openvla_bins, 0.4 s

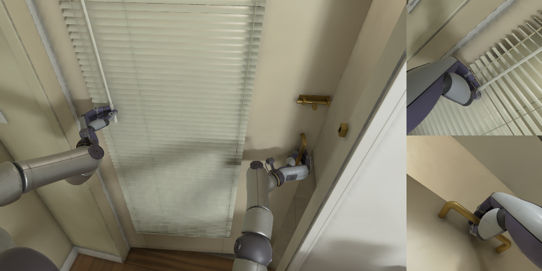R 385 66 1066, 39 -62 68, 92 26 -29, 0, tips 16 44 135, 23 60 138, 6 56 137, -12 53 134. L -319 -84 940, 59 -55 59, 81 41 -42, 7, tips 16 -39 136, 23 -63 137, 5 -63 138, -13 -63 134. Camera 1776, 1 -73 -68

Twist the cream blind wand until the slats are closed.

128 128 128 128 128 128 7 128 123 129 128 126 128 128 129 129 128 131 128 129 129 127 128 115 115 31 127 137 130 128 122 130 128 123 129 128 125 128
